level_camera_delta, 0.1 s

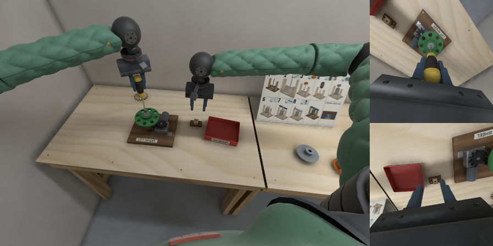R 60 523 536, 0 100 0, -99 0 11, 42. L -186 422 553, -2 100 0, -92 -2 -39, 29. Base. Head -18 49. Camera 720, 0 76 65, 100 0 0

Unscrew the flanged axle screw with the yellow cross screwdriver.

R500500500 L500500499500557500472 B500500500 E501500
